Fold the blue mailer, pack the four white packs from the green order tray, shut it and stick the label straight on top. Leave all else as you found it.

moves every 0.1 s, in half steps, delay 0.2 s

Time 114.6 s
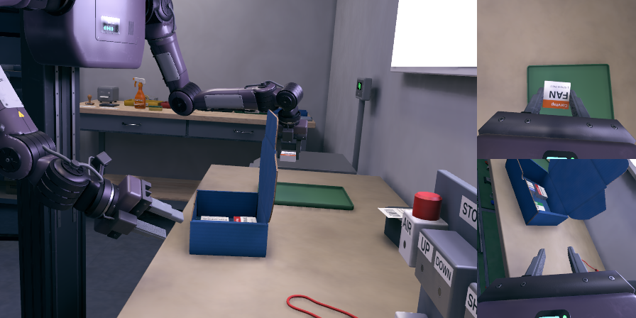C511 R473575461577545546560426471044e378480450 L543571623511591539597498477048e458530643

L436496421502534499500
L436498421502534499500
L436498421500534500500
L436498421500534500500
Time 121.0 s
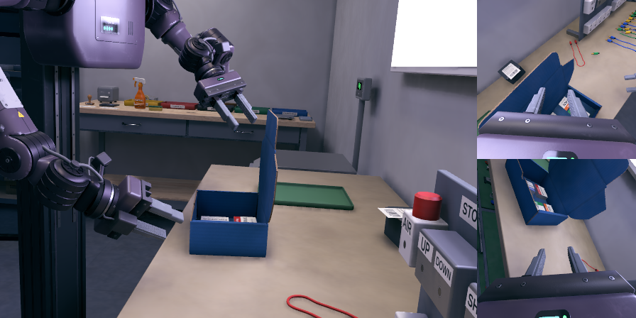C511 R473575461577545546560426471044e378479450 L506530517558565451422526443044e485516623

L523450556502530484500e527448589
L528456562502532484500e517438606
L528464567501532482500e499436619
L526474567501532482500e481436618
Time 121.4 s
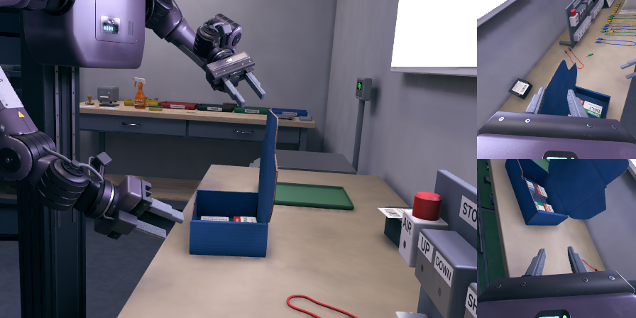C511 R473575461577545546560426471044e378479450 L510519528553559439415537463044e489509639

L525484566501532482500e467434613
L525494566501532482500
L524506568499530483500
L523516571499532483500
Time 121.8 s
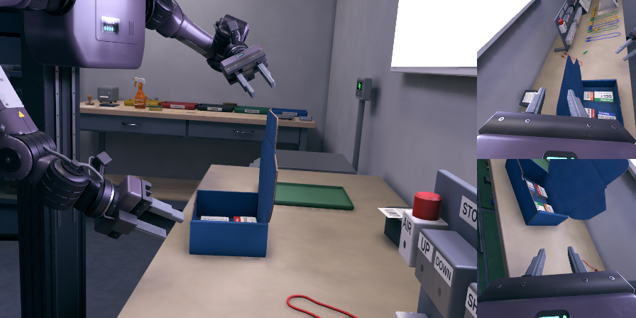C511 R473575461577545546560426471044e378480450 L516514542544553427415550485044e486494666

L522530573501532482500
L519542572501532482500
L517552571499532483500
L517556571499532483500
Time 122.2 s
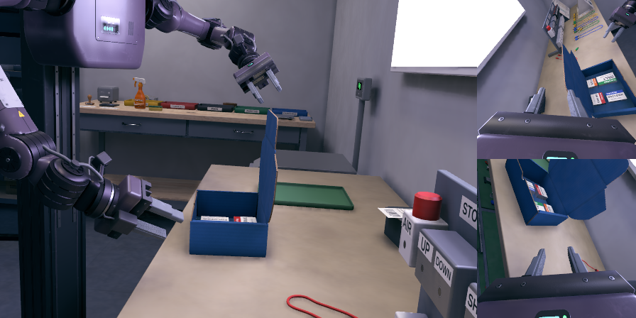C511 R473575461577545546560426471044e378480450 L522519558532548418421561505044e475475684

L515558572501532482500
L513556569502530484500
L509544555501524487500
L506530537500516491500
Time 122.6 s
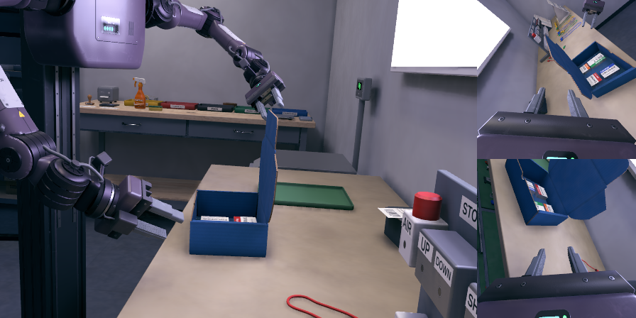C511 R473575461577545546561426471044e378480450 L526532573517546413434571524044e471465688

L502516519500508496500
hold
hold
hold
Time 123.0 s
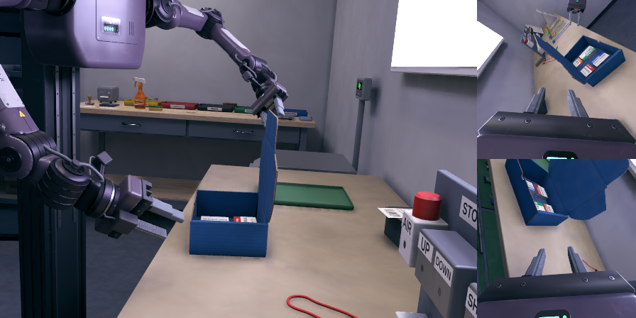C511 R474575461577545546561426472044e378480450 L527538580510545411441575531044e471466688

hold
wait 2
L497498499
hold
hold
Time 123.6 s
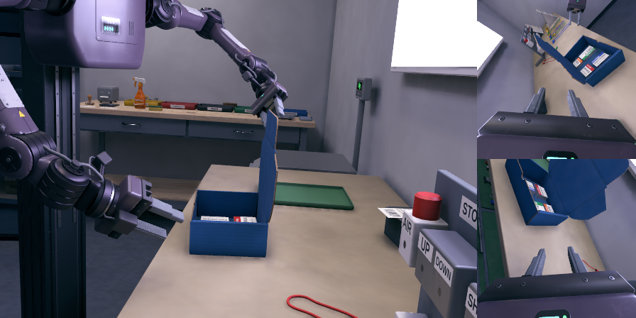C511 R473575461577545546561426472044e378480450 L527538580510545411441574531044e471466688

hold
B500497503
L496500502 B501490514
B503480529
B505469542
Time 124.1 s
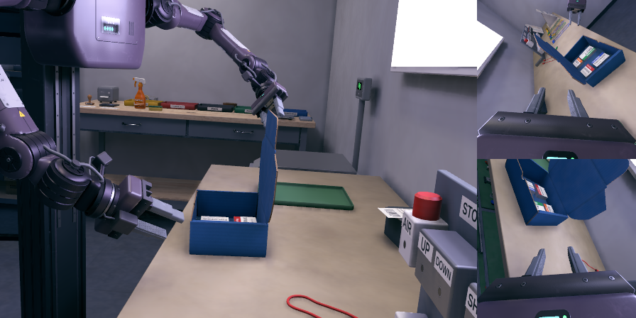C511 R474575461577545546561426472044e378480449 L527538580511545411440574530044e470466688

B507461553
B508455562
B509451568
B510450570
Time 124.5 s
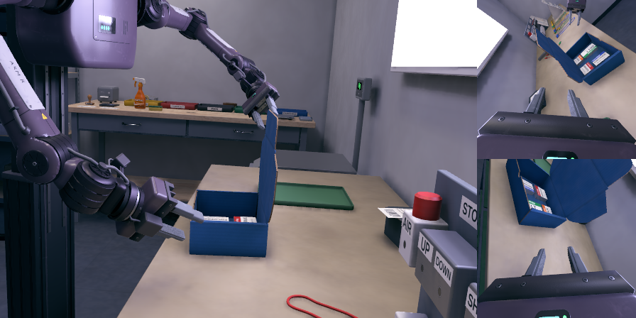C511 R484575460570545555564426479044e391480437 L522538585522545413437574523044e453466684

B510451569
B509454564
B507460557
B505467546
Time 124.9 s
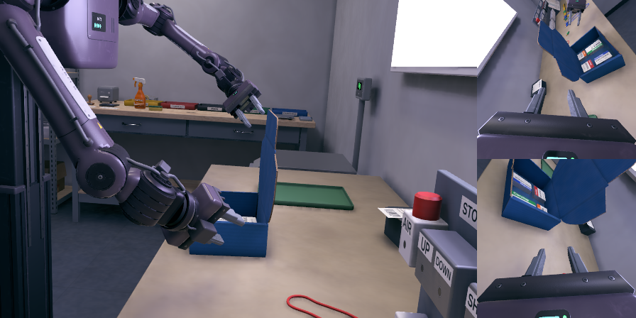C511 R502575460557545569566426493044e416480418 L513538590539545420434574509044e424466673

B504476533
B502486519
hold
hold
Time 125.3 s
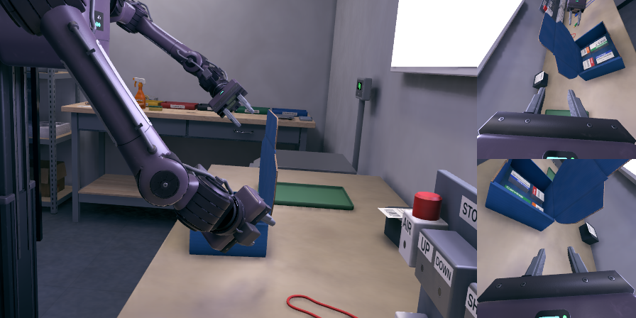C511 R515575462546545576567426503044e436480408 L507538592551545427433574499044e406466662

hold
hold
hold
R502492500500500506500 L505502486502500506500
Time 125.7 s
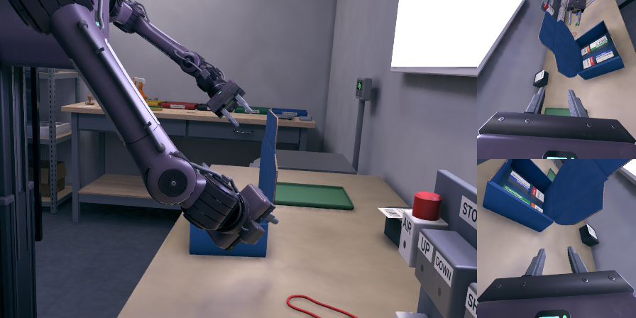C511 R516575464546545577567426504044e437479408 L506538594552545427433574498044e405466661

R504482506499502512500 L510508479501500516500
R505470512497502518500 L516512471500498524500
R505460518496502524500 L521514463502498528500
R507456519496502528500e496472494 L521516458504498532500
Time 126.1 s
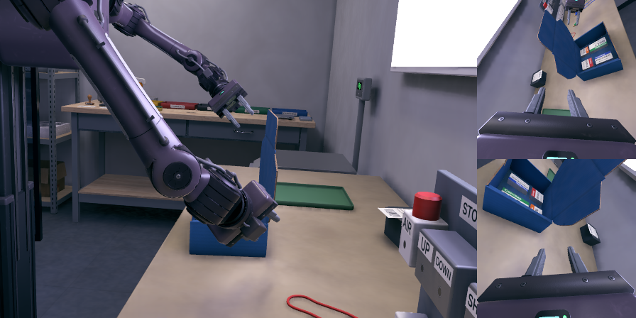C511 R516573464544547576570429504044e437478407 L507539591549548427429570499044e406470661

R507456519496502528500 L521516458503498534500
R507456519496504528500 L519516457503498534500
R507456519496502528500 L519516455504500532500
R507454519498502528500 L519516457504500532500
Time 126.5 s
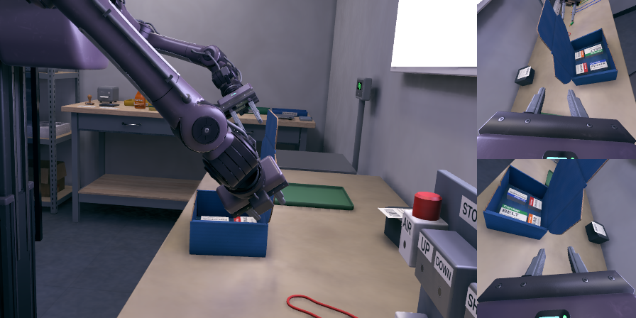C511 R518564468535557574583444504044e436471406 L513543582537559429414551498044e416485657

R506454521498502528500 L519514459504498530500
R505456518496502528500 L514510469504498524500
R503458516496502526500 L508504481503500516500
R503466514496502520500 L501500490501500508500
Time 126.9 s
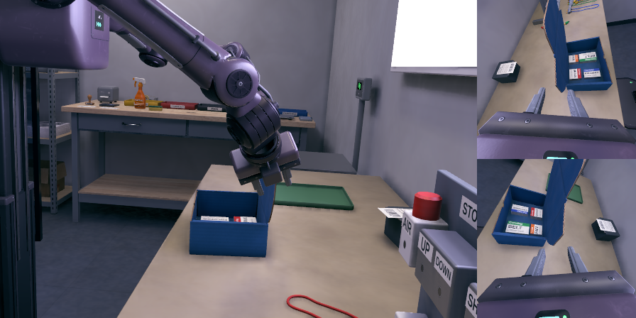C511 R520555472523565572593464503044e439466406 L518546573522568430404528498044e433493648

R501478510497502512500
R498488506500500506500
hold
hold
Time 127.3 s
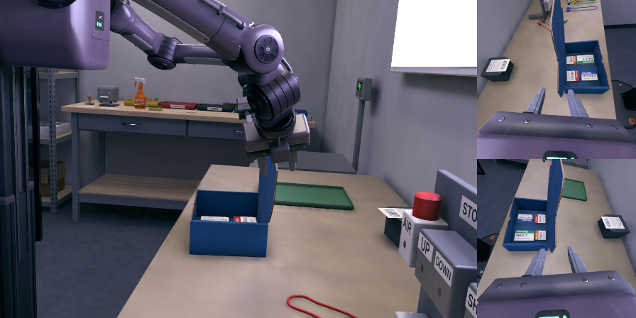C511 R521548475514570570598478502044e442463408 L519547570516571431402521498044e438494644

hold
hold
hold
L498498504
hold
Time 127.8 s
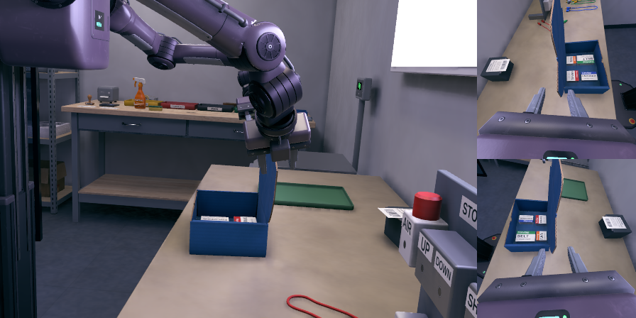C511 R521547475513570570598479502044e443463409 L519547570516571431402521498044e438494644

R498498502
hold
hold
R493514515 L493514485
R488528531 L488530471498498500500
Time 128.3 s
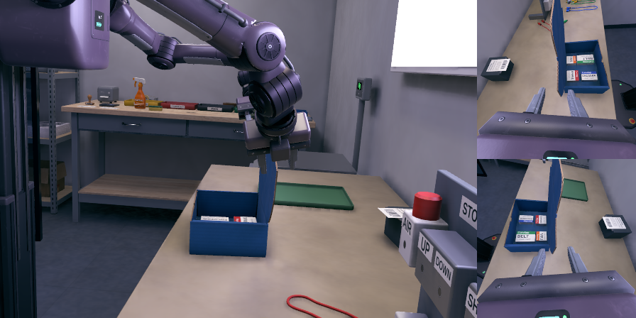C511 R521547475513570570598479502044e443463409 L519547570516571431402521498044e438494644

R487534535 L487534467498496500500
R490528531 L488530473
R492516519 L491516483
hold
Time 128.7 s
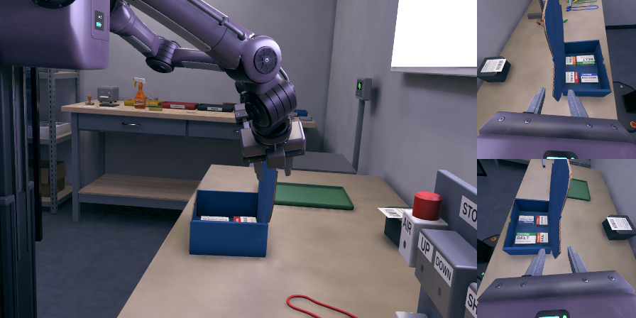C511 R520553480513570570598479502044e445465410 L518553565517570431402521497044e437497643

hold
R496498500500502500460 L496500502500500500460
R498498500500502500460 L498500500500500500460
R498498500500500500460 L498498500500500500460
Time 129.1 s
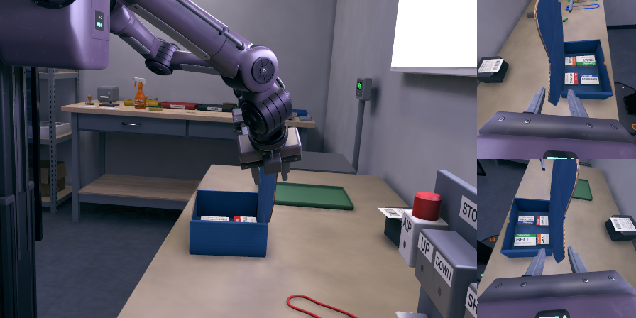C511 R519555483513570570598479502044e446466410 L517555563518570431402521496044e437498642

hold
R498498500500500500466 L498498502500500500466
hold
hold
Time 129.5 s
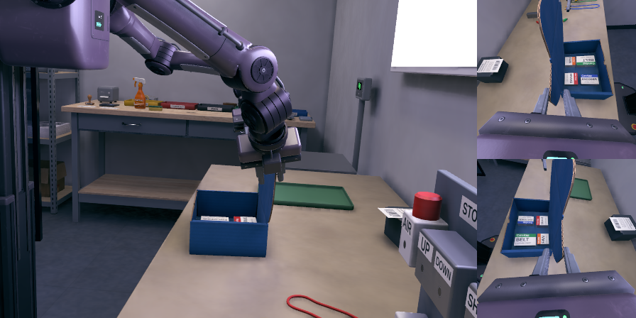C511 R519555483514570570598479501020e445466410 L517555563517570431402521496020e437498642

hold
hold
hold
R494498502 L494500502
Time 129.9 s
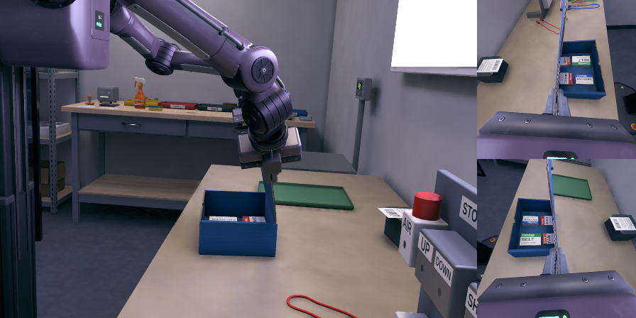C511 R519555483514570570598480501002e446466410 L517555563517570431402520496002e437498642

R482500501 L482500501
R472502500500502498500 L470502500500498498500
R468504500502514496500 L468504500496486496500
R468504502506528496500 L470504500494474496500
R470504502508534497500e452506478 L472504498492468495500
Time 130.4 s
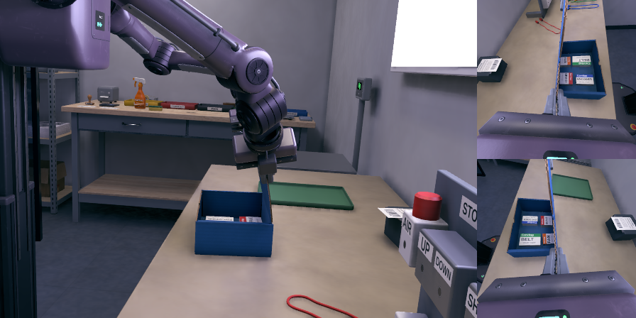C511 R516555483514570570598479501002e443466409 L514555563518570431402521496002e434498644

R476504502508536497500e457504483 L478506496490464495500
R480504504510536497500e465506487 L480506496490464495500
R481506507510536495500 L480506494490464495500
R483506507510536495500 L482506495490464495500
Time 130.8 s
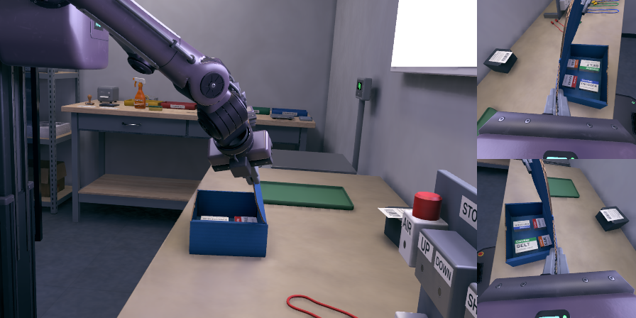C511 R510556483534566568594476476002e432468403 L508556562537565434407524471002e421498649

R481506509510536497500 L483506493490464497500
R481506509508536499500 L483506491490464497500
R481506509506536498500 L483508489492464497500
R483506511506536498500 L483508489492466497500
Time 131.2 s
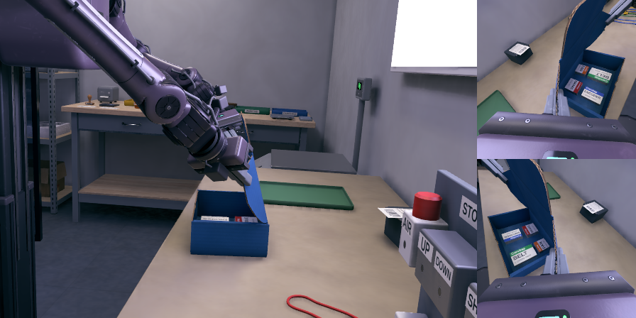C511 R507558484554559560582476449002e425470402 L505557561557559443420524445002e411499651

R485508513506536498500 L483508487492466497500
R485508513508536499500 L483508487492464499500
R485508513508536499500 L485510485490466499500
R487508515508534499500 L487510485490466499500
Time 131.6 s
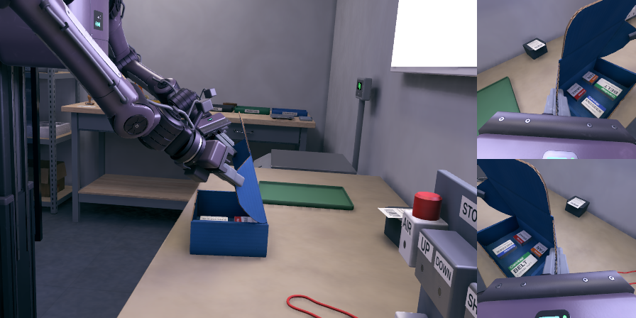C511 R503559486571554546564480426002e426473402 L502558559573553457440521423002e404505648

R489508515508534501500e544546529 L487510485490466499500
R489508515508534501500e546550534 L487510483490466501500e483558434
R491508515510534501500 L489512483490466501500e488556427
R491508515510536501500 L489512483488466503500
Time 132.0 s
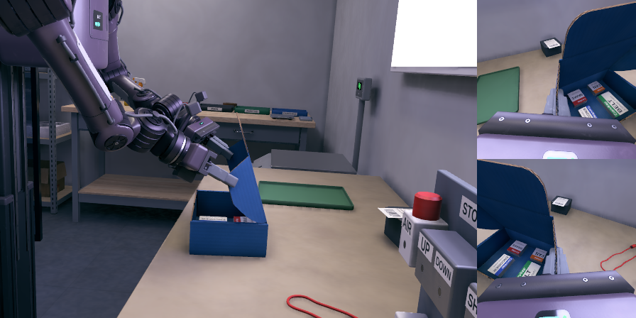C511 R501560489582549529541486410002e433482407 L499559556583549475464514408002e397517637

R493508517510534501500 L489512483488466503500
R493510515512532501500 L491514483488468501500
R493512515512530497500e496580554 L489516483488472497500
R489518513509522491500e449588540 L487522487491480491500
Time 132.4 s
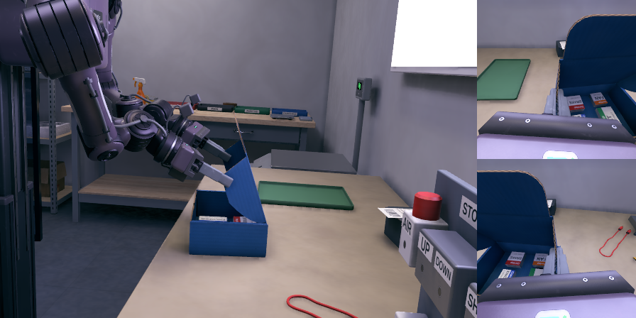C511 R499561492588546511515495401002e440496416 L497560553588547494490505401002e394529620

R485524507505512484500e418578526 L483528491493490483500
R484526503504504480500e424556518 L482530495496496480500
R486526501502502480500e442540518 L484528497499500482500
R490524499499502482500e452532520 L488528497499502482500
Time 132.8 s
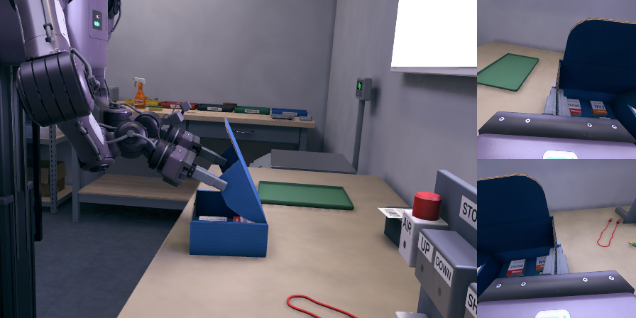C511 R496564494593538500499503400002e431514426 L494564551593538505507498400002e390533609

R490526499499500482500e458528521 L490528497499502482500
R494518502499500490500e473518516 L492522497501502490500
R498508502
hold
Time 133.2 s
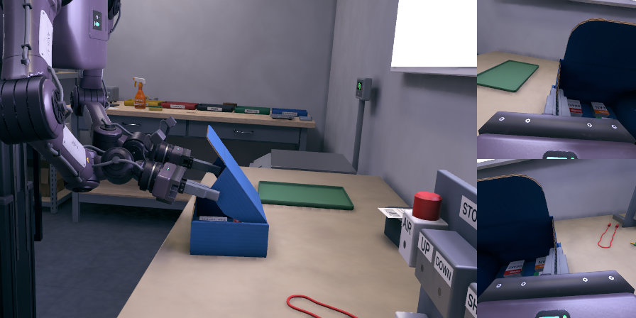C511 R493569494598521500499504400002e420522430 L491569550598521506506497400002e389533608

R500502500500500502500
hold
hold
L500500500500500500500
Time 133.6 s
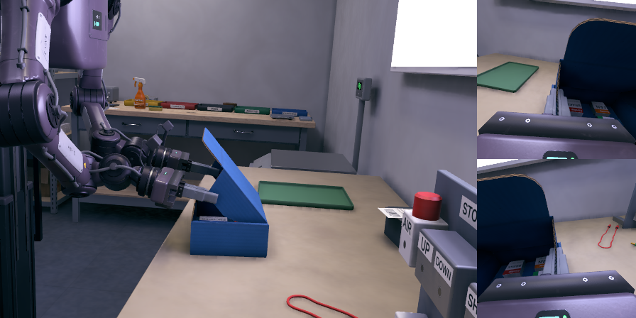C511 R492570494598520500499504400002e418523431 L491569550598520505506497400002e389533608

hold
hold
hold
L498500500
hold
hold
hold
hold
L498498500500500500516
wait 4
L498500500
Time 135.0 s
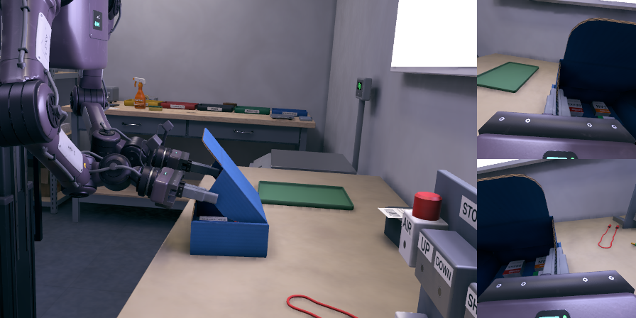C511 R492570494598520500499504400002e418523431 L491569550598520505506498400002e389533608

hold
hold
L486496499498500502506
L456492497
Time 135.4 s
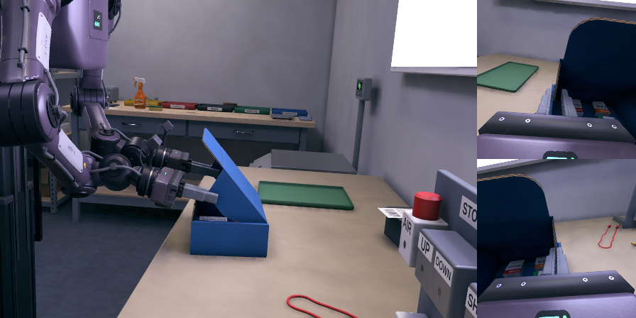C511 R492570494598520500499504400002e418523431 L491570550598520505506497400018e389533608

L446484504504506502536
L460470519512516505500
L480458531518522505500
L491456535522526506500
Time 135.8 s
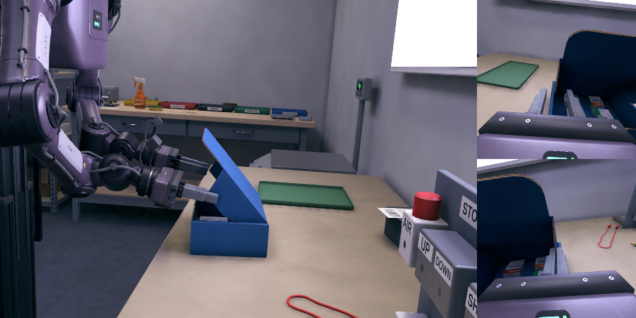C511 R492570494598520500499504400002e418523431 L482567551598522502502499400045e385531611

L497456536524528506500
L504454532524530506500
L506454525523530508500
L511458515523528508500
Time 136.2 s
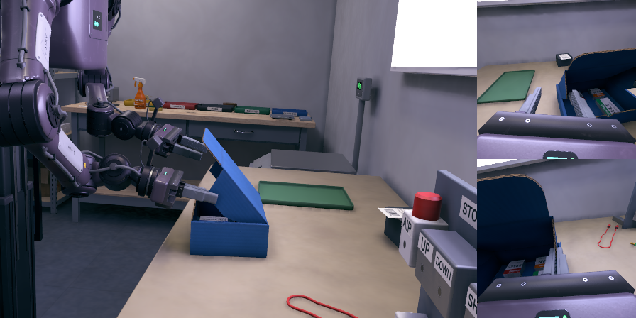C511 R492570494598520499499504400002e418523431 L481557559595528486482516403060e386520631

L515460507522528506500
L520464500522528506500
L525464494523530508500
L529464490523530508500
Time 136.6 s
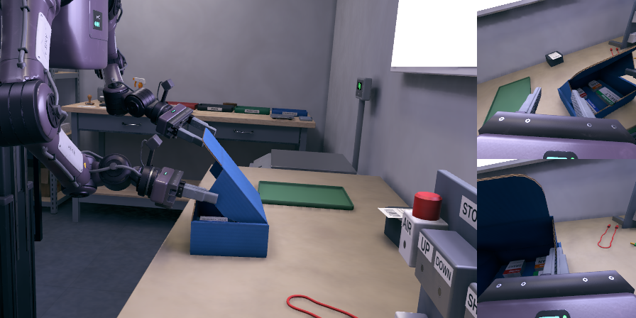C511 R492570494598520499499504400002e418523431 L484548562588537472460530414060e394505647

L529466488521528508500
L529466484521528508500
L529468484523530508500
L525470482523530508500
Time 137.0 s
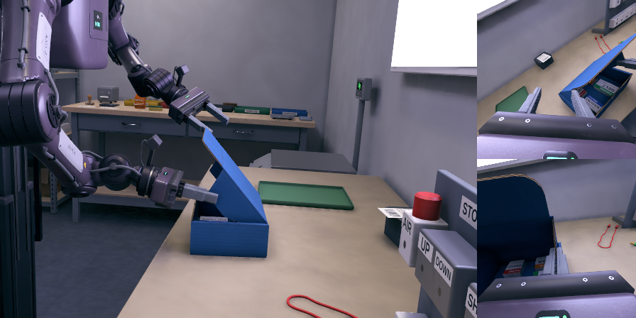C511 R492570494598520499498504400002e418523431 L491540560578548460440541431060e403492655

R500502502500500502500 L520476473523528508500
L515484457523528508500
L508492442523530510500e586554456
L502498428523530510500e601556440
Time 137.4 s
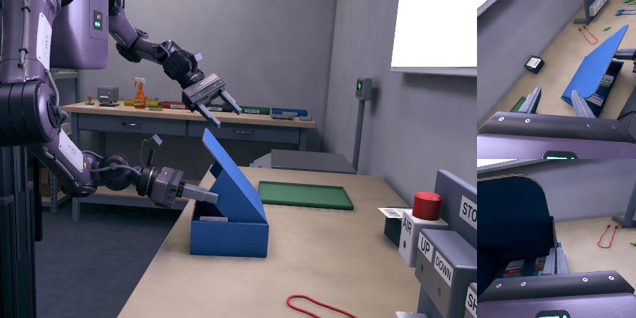C511 R492570494598520499498504400002e418523431 L497534555566559454425548454060e412489656

L496504419523530508500e608552422
L492506417523530508500e611538410
L486512421521526508500
L469526427518518505500
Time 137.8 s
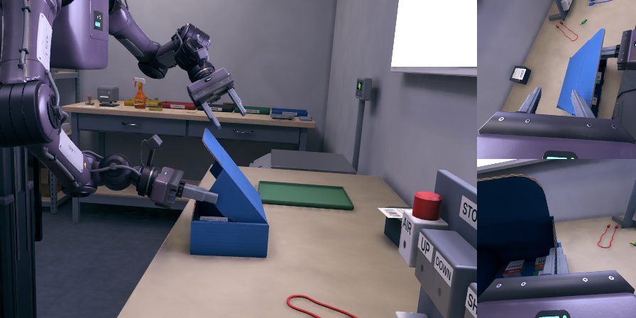C511 R492570494598520499498504400002e418523431 L498534538552571452415549481060e432501643

L460536445512510503500
L462532475506504498500
L464534493504500496500
L470540500506496494500
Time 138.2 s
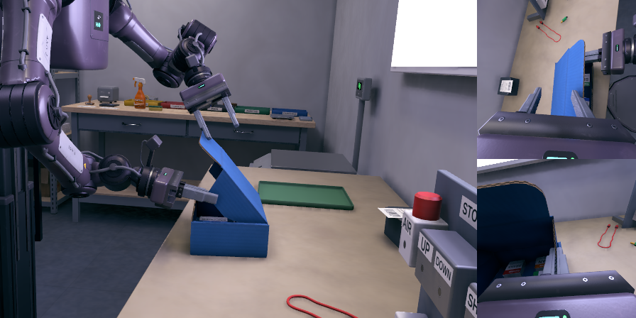C511 R492570494598520499498504400002e418523431 L492540524544578455412548497059e447507627

L478546500507496492500
L488546499507496492500
L496542502506496494500
L500534502504496494500
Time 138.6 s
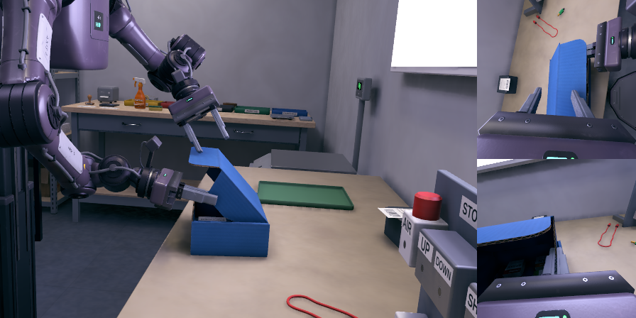C511 R492571494598520500499505400002e418523431 L488548524549577460415553497059e443511627

L500516502
L496488502502498500500
L500470502
L508470503
